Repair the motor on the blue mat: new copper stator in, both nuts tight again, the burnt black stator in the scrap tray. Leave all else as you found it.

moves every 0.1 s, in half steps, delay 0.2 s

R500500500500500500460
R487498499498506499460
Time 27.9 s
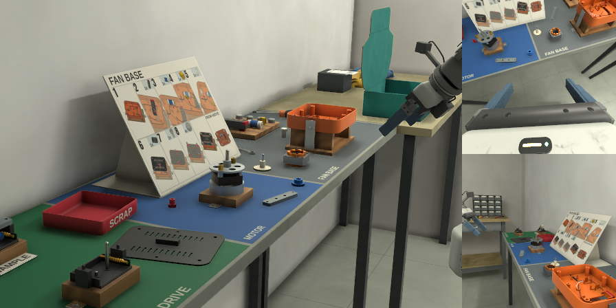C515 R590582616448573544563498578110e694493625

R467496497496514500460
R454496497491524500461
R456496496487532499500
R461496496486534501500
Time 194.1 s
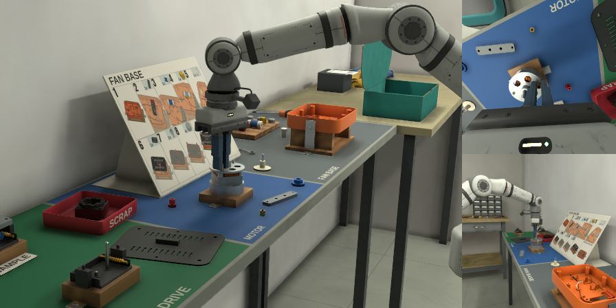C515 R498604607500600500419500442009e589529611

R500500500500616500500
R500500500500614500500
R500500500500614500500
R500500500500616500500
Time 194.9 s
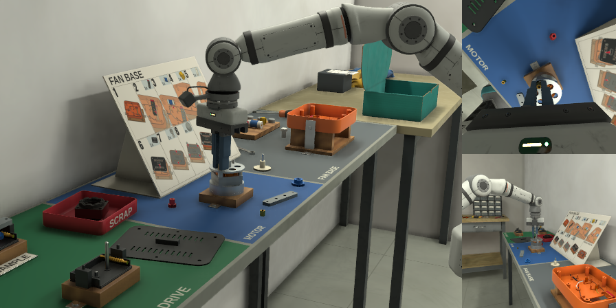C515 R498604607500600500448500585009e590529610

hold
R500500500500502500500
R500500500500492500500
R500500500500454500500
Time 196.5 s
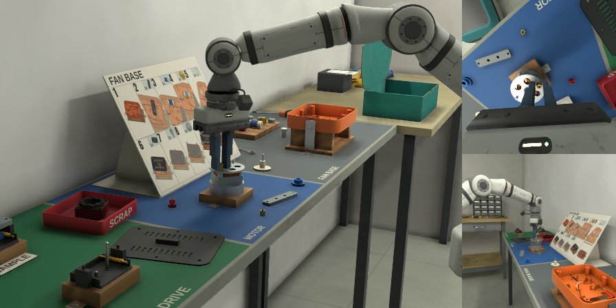C515 R498604607500600500433500426016e590529611

R501500498500386500500
R502500501500384500500
R502498501500384500500
R500500500500384500500
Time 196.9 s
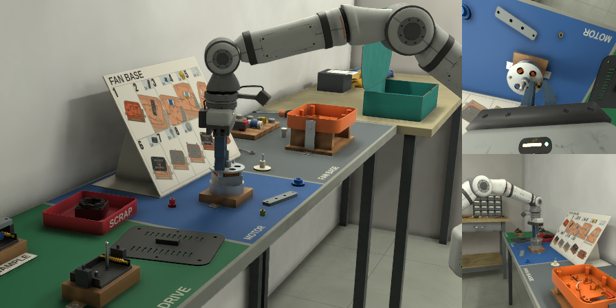C515 R498604607500600500510500401016e589529610

R500500500500386500500
R500500500500386500500
R500498500500384500500
R500498500500384500500
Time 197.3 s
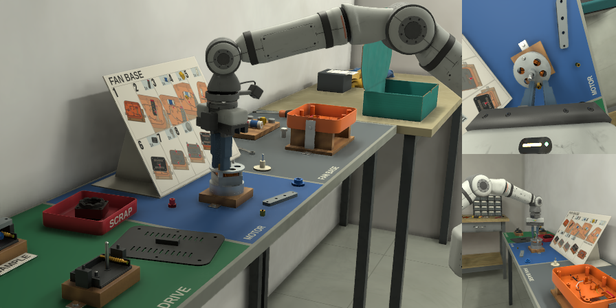C515 R498605608500600500581500441016e590529610

R500500500500384500500
R500500500500384500500
R500500500500388500500
R500498500500408500500
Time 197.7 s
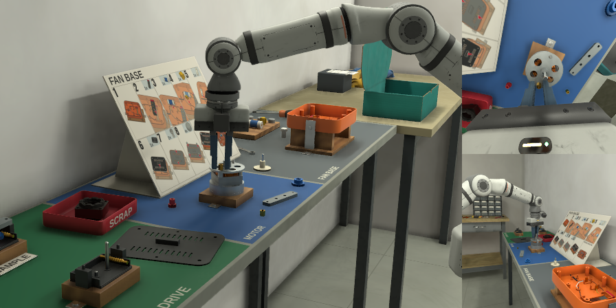C515 R498604608500600500598500521016e590529610

R500500500500432500500
R500500500500462500500
hold
hold
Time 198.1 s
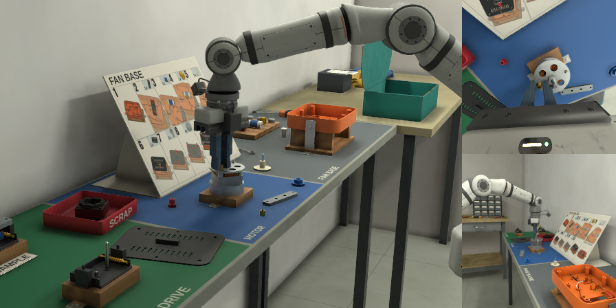C515 R498604608500600500569500573016e590529610

R500500500500502500484
hold
hold
hold
hold
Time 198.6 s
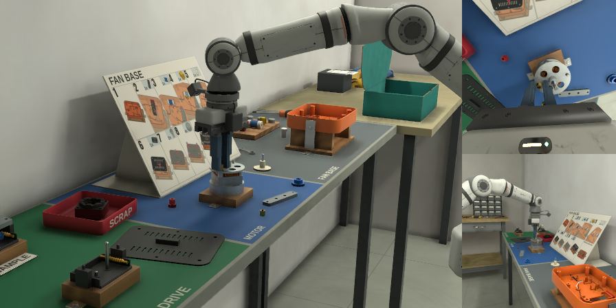C515 R498605608500600500567500574011e589529610

hold
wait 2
R501498498500546500500
R501498498500592500500
R501500498500614500500
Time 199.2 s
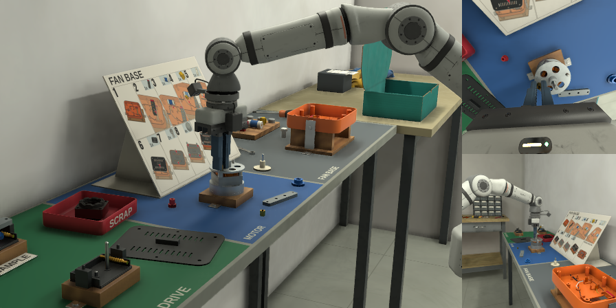C515 R498605608500600500582500558009e589529610

R501500498500616500500
R501498498500616500500
R500498500500614500500
R500498500500614500500
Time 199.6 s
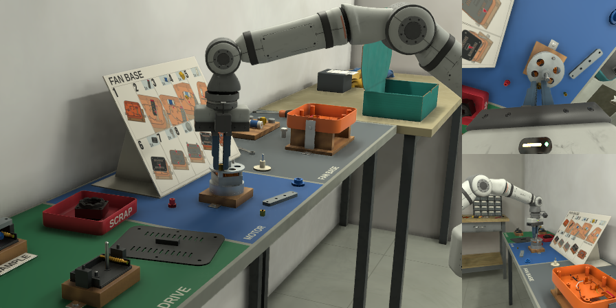C515 R498605608500600500599500488009e590529610

R500498500500616500500
R500498500500616500500
R500498500500616500500
R500498500500616500500
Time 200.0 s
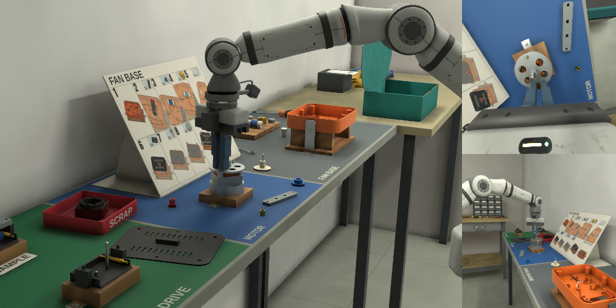C515 R498605608500600500558500419009e589529610

R500498500500614500500
R500498500500614500500
R500498500502616501500
R500498500502616501500
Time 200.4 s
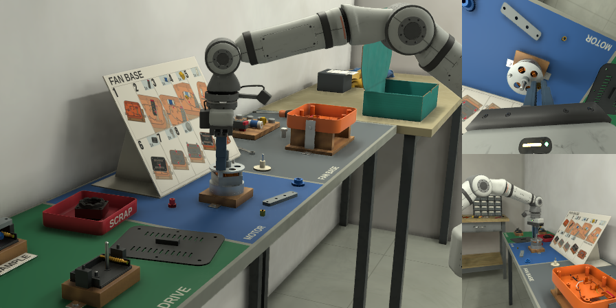C515 R498605607500600499479500402009e589529611

R499498502502616501500
R499498502500614500500
R499498502501614498500
R499498502501616498500
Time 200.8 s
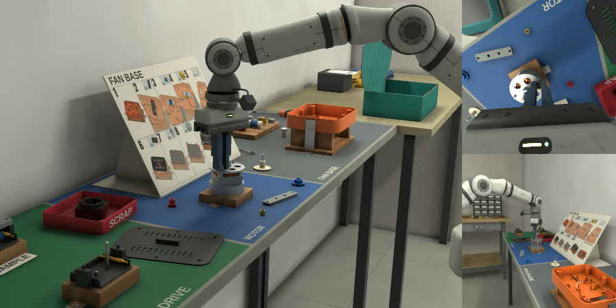C515 R498605607500600500413500450009e589529611

R499498502501616498500
R501498503500616500500
R501498503502616501500
R502498501501616498500
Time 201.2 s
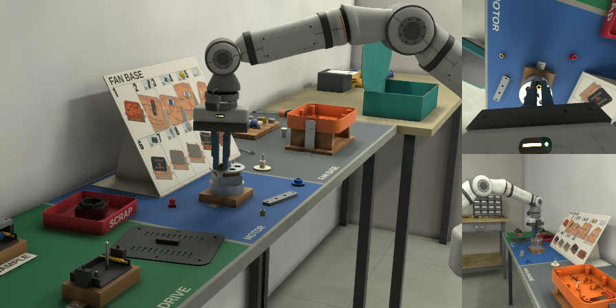C515 R498605607500600499405500531009e589529611

R502498501501610498500
R502498501501592498500
R502498501501568498510
R502498501500536500506
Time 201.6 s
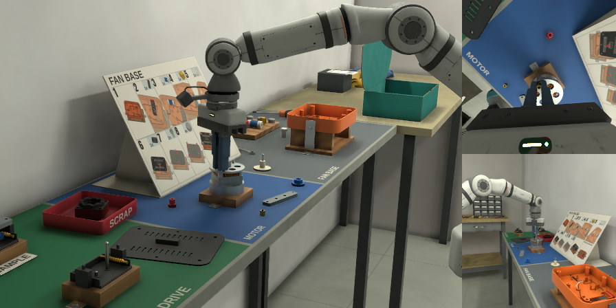C515 R498605607500600499454500589009e590529611

hold
R500500500501502498500
R500502500501492498500
R500500500500454500500
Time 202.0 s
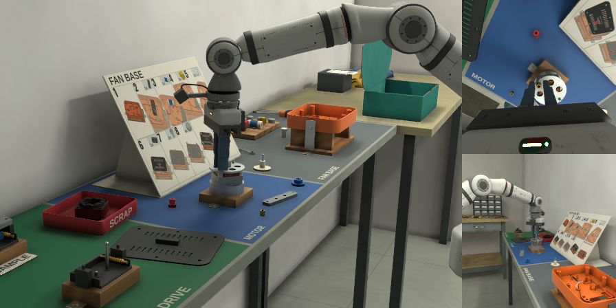C515 R498604608500600500469500595015e589529611

R503498499500412500500
R500500500500390500500
R500500500500384500500
R500500500500384500500
